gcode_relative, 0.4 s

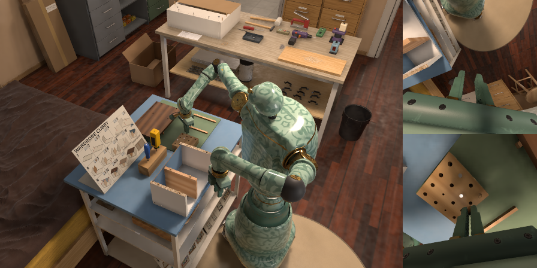R 284 -508 91, -1 1 -100, 10 -100 -1, 6. L 432 154 354, 3 1 -100, 2 100 1, 22. Base. Camera 899 946 1562, -32 -65 -69, -90 44 0

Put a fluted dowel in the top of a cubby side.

T1 G91 G1 X0.3 Y-0.3 Z2.4 A0.0 B0.0 C0.0 S0.0
T2 G91 G1 X-0.3 Y-0.1 Z2.0
